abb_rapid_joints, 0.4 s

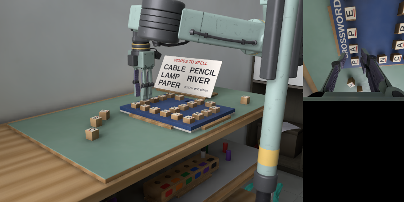R joints -94 100 88 113 -100 -89 -127, 585 275 77, 0 0 -100, -95 -31 0, 40. Torso joints 607. Base. Camera -401 637 335, 89 -36 -27, -38 -93 -1
MoveAbsJ [-94.5,99.5,87.6,113.0,-99.6,-88.6,-126.8], vmax, fine, tool0;
g_MoveTo 40.2;
Set_torso [607.5];
Set_base [0.0,0.0,0.0];

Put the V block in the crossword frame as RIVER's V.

MoveAbsJ [-99.6,97.4,86.5,104.2,-97.9,-91.5,-79.1], vmax, fine, tool0;
g_MoveTo 40.1;
Set_base [-0.1,0.0,0.0];
